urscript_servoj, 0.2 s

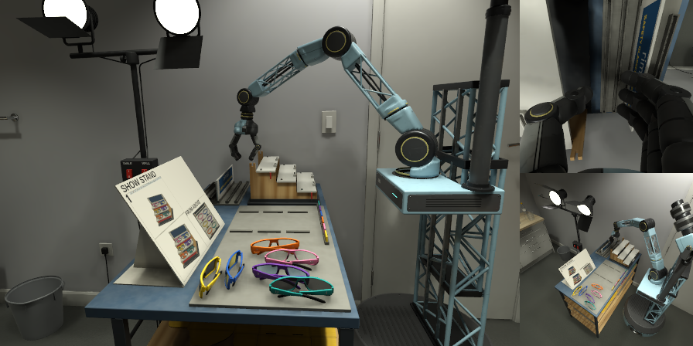R joints 26 32 4 88 0 55 -21, 756 -283 194, 11 0 -99, 99 -2 11, 41, tips 0 -34 176, 30 31 178, 0 30 178, -30 30 178. Torso joints 443. Base. Camera 527 1260 452, 10 -97 -22, -100 -9 -3
servoj([0.4545, 0.5652, 0.0765, 1.5281, -0.0001, 0.9522, -0.3726])
rq_move(187)
set_thumb([0.000, -0.034, 0.176])
set_index([0.030, 0.031, 0.178])
set_middle([0.000, 0.030, 0.178])
set_ring([-0.030, 0.030, 0.178])
set_torso([0.443])
set_base([0.000, 0.000, 0.0000])

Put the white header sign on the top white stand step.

servoj([0.4458, 0.6185, 0.0821, 1.4634, 0.0082, 0.9276, -0.3673])
rq_move(203)
set_thumb([0.000, -0.029, 0.176])
set_index([0.030, 0.029, 0.178])
set_middle([0.000, 0.028, 0.178])
set_ring([-0.030, 0.028, 0.178])
set_base([0.000, 0.000, -0.0003])
